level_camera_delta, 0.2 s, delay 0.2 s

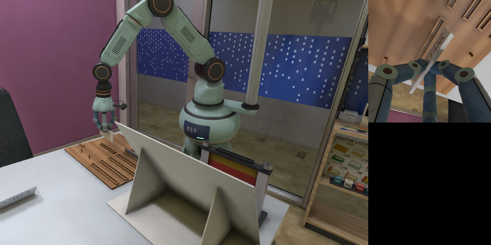R -321 384 903, -1 100 1, -66 0 -75, 1, tips 0 -12 146, 5 4 146, -6 4 145. Base. Camera 491, 2 34 94, 100 -7 0

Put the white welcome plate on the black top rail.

R500403499500500500512t500519489i479486483m521487484
